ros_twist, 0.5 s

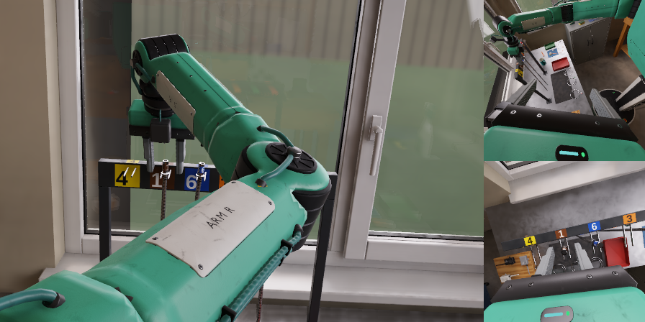R 805 -141 1338, 29 4 -96, 14 -99 0, 42. L 479 211 1525, 9 -82 -56, -92 15 -36, 110. Camera -75 -401 1656, 94 13 -31, 16 -98 7

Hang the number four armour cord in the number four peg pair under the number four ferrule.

right_twist: {linear: {x: -0.010, y: -0.004, z: 0.038}, angular: {x: 0.00, y: 0.00, z: 0.00}}
right_gripper: {position: 0.042}
left_twist: {linear: {x: 0.000, y: 0.000, z: 0.000}, angular: {x: 0.00, y: 0.00, z: 0.00}}
left_gripper: {position: 0.110}
